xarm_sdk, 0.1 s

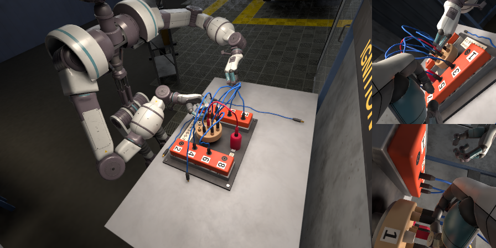R 467 31 151, 84 -44 -31, 50 86 13, 0, tips 23 44 134, 28 70 135, 8 56 79. L 524 299 163, 32 -25 -91, 2 97 -26, 6, tips 24 -39 133, 26 -77 135, 9 -54 93. Base. Camera 800 -596 807, -43 57 -70, 87 48 -14
right.set_servo_cartesian([466.7, 30.8, 150.7, 157.5, 70.5, 128.4])
right.set_gripper_position(0)
right.move_thumb(23.4, 44.0, 133.6)
right.move_index(27.6, 70.4, 135.1)
right.move_middle(8.4, 55.8, 79.1)
left.set_servo_cartesian([523.6, 299.1, 163.5, -164.0, 18.4, -175.9])
left.set_gripper_position(45)
left.move_thumb(24.1, -39.1, 132.7)
left.move_index(26.2, -77.4, 135.3)
left.move_middle(8.9, -54.2, 92.5)
base.move(0.0, 0.0, 0.0)

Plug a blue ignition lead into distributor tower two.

right.set_servo_cartesian([467.5, 30.7, 152.1, 157.6, 70.3, 128.5])
right.move_thumb(22.6, 43.5, 133.6)
right.move_index(27.6, 69.9, 135.2)
right.move_middle(8.4, 55.1, 79.7)
left.set_servo_cartesian([523.1, 299.2, 162.6, -164.1, 18.3, -175.9])
left.set_gripper_position(44)
left.move_thumb(24.3, -39.2, 132.7)
left.move_index(26.2, -77.3, 135.3)
left.move_middle(8.9, -54.2, 92.7)
